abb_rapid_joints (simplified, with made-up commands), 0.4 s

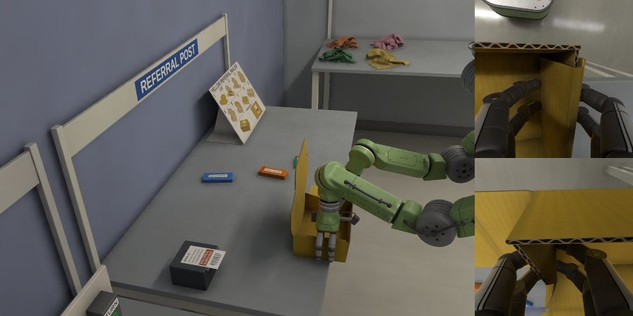R joints -15 -28 56 78 144 99 73, 509 -105 831, 42 1 -91, -3 100 0, 0, tips 17 -7 146, 18 6 146, -18 6 145, -18 -6 145. L joints -18 -5 47 64 114 141 51, 488 117 823, 0 20 -98, -3 98 20, 32, tips 19 23 147, 18 -25 147, -18 -25 147, -18 23 146. Torso joints 702. Base. Camera 394 1183 1763, 28 -83 -49, -96 -29 -6
T_ROB_R: MoveAbsJ [-15.5,-27.9,56.1,78.3,143.9,98.9,73.1], v10, fine, tool0;
T_ROB_R: g_MoveTo 0.0;
T_ROB_R: Set_thumb [17.4,-7.0,145.7];
T_ROB_R: Set_index [18.4,5.5,145.8];
T_ROB_R: Set_middle [-18.4,6.3,144.9];
T_ROB_R: Set_ring [-18.4,-6.3,145.0];
T_ROB_L: MoveAbsJ [-17.8,-5.0,47.4,63.6,113.7,140.8,51.2], v10, fine, tool0;
T_ROB_L: g_MoveTo 31.9;
T_ROB_L: Set_thumb [18.6,22.8,146.5];
T_ROB_L: Set_index [18.4,-25.1,146.7];
T_ROB_L: Set_middle [-18.4,-24.7,147.1];
T_ROB_L: Set_ring [-18.4,22.7,146.3];
Set_torso [701.7];
Set_base [0.0,0.0,0.0];

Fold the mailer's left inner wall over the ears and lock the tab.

T_ROB_R: MoveAbsJ [-15.5,-27.6,55.3,77.6,144.4,98.3,73.4], v20, fine, tool0;
T_ROB_R: Set_thumb [18.0,14.8,132.8];
T_ROB_R: Set_index [19.4,-23.6,127.7];
T_ROB_R: Set_middle [-17.4,-23.8,126.0];
T_ROB_R: Set_ring [-17.4,24.5,125.3];
T_ROB_L: MoveAbsJ [-15.5,-5.5,53.7,61.5,111.2,147.0,44.3], v100, fine, tool0;
T_ROB_L: g_MoveTo 32.5;
T_ROB_L: Set_index [18.4,-25.8,146.7];
T_ROB_L: Set_middle [-18.4,-21.8,146.4];
T_ROB_L: Set_ring [-18.4,22.6,146.3];
Set_base [0.0,-0.1,0.0];
